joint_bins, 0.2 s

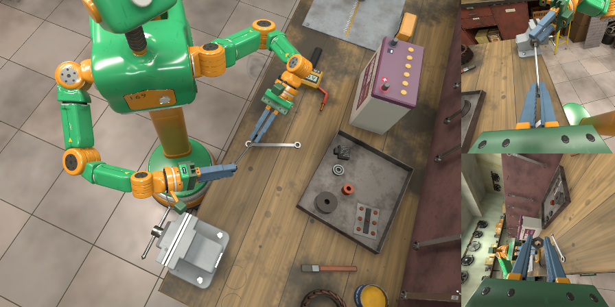R joints 60 11 -60 85 -73 45 36, 363 183 171, -7 97 -21, 13 -20 -97, 24. L joints 114 131 -94 124 -53 77 -49, 266 279 145, 55 -59 -60, -70 -71 5, 6. Torso joints 770. Camera 636 104 964, -37 10 -92, 19 98 4

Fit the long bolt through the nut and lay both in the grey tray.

127 127 126 129 126 125 129 0 128 128 128 128 128 128 128 1 128
